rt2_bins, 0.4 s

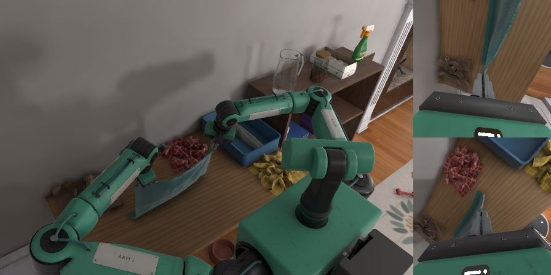R 578 -131 242, 28 0 -96, -68 -71 -20, 3. L 585 201 240, 28 -1 -96, -96 2 -28, 3. Base. Camera -157 535 1158, 57 -49 -66, -62 -78 4

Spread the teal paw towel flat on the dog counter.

0 114 128 111 129 126 128 243 111 129 111 127 126 128 241 128 128 128
